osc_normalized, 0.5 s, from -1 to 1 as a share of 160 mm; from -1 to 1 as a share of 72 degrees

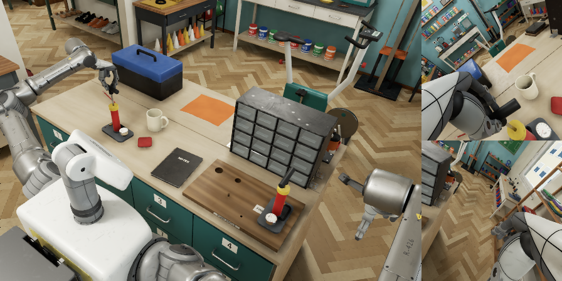R 462 -578 364, 0 0 -100, 93 -36 0, 104, tips 9 -10 133, 25 112 135, 7 113 135, -11 113 131. L 637 574 269, 1 0 -100, -99 11 -1, 15, tips 16 -35 134, 25 -66 135, 7 -66 135, -11 -47 60. Base. Camera -200 -466 1026, 67 39 -64, 54 -84 6

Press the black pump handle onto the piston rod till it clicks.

[0.000, 0.000, 0.000, 0.000, 0.000, 0.000, -1.00, 0.000, 0.000, 0.000, 0.000, 0.000, 0.000, 0.000, 0.000, 0.000, 0.000, 0.000, 0.000, 0.000, -0.004, -0.241, 0.000, 0.001, 0.007, 0.99, 0.010, 0.020, 0.007, 0.000, 0.000, 0.000, 0.002, -0.011, 0.003, 0.000, 0.000, 0.000, 0.000, 0.000, 0.000]
